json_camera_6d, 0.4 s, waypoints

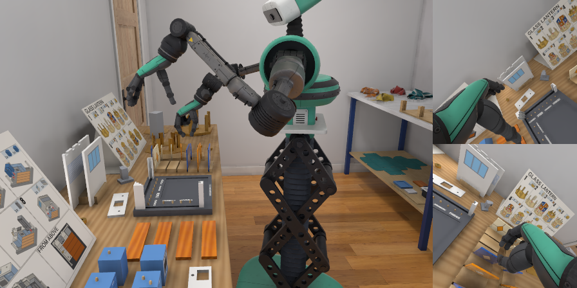R -114 -42 1368, 3 95 30, -100 1 7, 17, tips 15 31 124, 24 62 125, 6 63 125, -10 41 66, -21 39 60. L -186 -127 1023, 3 96 29, 100 0 -10, 96, tips 15 12 123, 21 -106 124, 4 -106 125, -13 -107 122, -28 -104 102. Base. Camera 513, -2 -96 -30
{"right": {"position": [-0.114, -0.042, 1.368], "rotation": [-0.060, 0.300, -0.952, -0.998, 0.007, 0.066], "gripper": 0.017, "thumb": [0.015, 0.031, 0.124], "index": [0.024, 0.062, 0.125], "middle": [0.006, 0.063, 0.125], "ring": [-0.010, 0.041, 0.066], "little": [-0.021, 0.039, 0.060]}, "left": {"position": [-0.186, -0.127, 1.023], "rotation": [0.093, -0.290, 0.952, 0.995, -0.002, -0.098], "gripper": 0.096, "thumb": [0.015, 0.012, 0.123], "index": [0.021, -0.106, 0.124], "middle": [0.004, -0.106, 0.125], "ring": [-0.013, -0.107, 0.122], "little": [-0.028, -0.104, 0.102]}, "base": [0.000, 0.000, 0.000]}

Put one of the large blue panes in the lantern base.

{"right": {"position": [-0.113, 0.019, 1.385], "rotation": [-0.053, 0.295, -0.954, -0.998, 0.002, 0.056], "gripper": 0.017, "thumb": [0.015, 0.031, 0.124], "index": [0.024, 0.063, 0.125], "middle": [0.006, 0.063, 0.125], "ring": [-0.010, 0.040, 0.065], "little": [-0.021, 0.039, 0.059]}, "left": {"position": [-0.186, -0.128, 1.024], "rotation": [0.093, -0.290, 0.952, 0.995, -0.002, -0.098], "gripper": 0.096, "thumb": [0.015, 0.012, 0.123], "index": [0.021, -0.106, 0.124], "middle": [0.004, -0.106, 0.125], "ring": [-0.013, -0.107, 0.122], "little": [-0.028, -0.104, 0.102]}, "base": [0.000, 0.000, 0.001]}
